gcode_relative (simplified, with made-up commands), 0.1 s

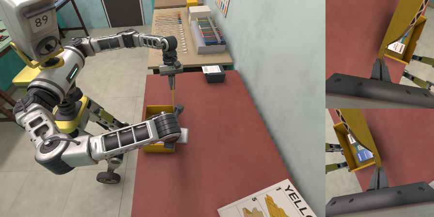R 568 -280 192, 6 34 -94, 99 -16 0, 2. L 569 21 190, 6 -33 -94, -99 -16 0, 2. Base. Camera 573 -571 731, -7 64 -77, 100 3 -7

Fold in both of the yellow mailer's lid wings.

T1 G91 G1 X-3.7 Y1.6 Z0.0 A-0.1 B-0.3 C-5.6 S0.0
T2 G91 G1 X-3.6 Y-0.9 Z0.0 A0.3 B0.0 C5.6 S0.0
